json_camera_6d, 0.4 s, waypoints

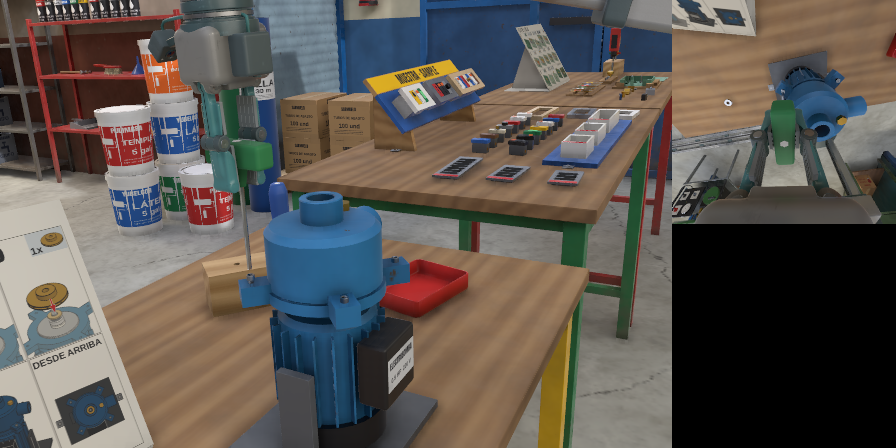R -93 -50 606, 8 95 31, 64 -29 72, 20. Base. Camera 451, -5 -95 -31
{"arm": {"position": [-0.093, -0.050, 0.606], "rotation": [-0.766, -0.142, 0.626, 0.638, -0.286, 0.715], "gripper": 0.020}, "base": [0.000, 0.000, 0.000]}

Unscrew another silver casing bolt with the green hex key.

{"arm": {"position": [-0.092, -0.053, 0.606], "rotation": [0.168, -0.295, 0.941, 0.984, -0.009, -0.179], "gripper": 0.011}, "base": [0.000, 0.000, 0.000]}
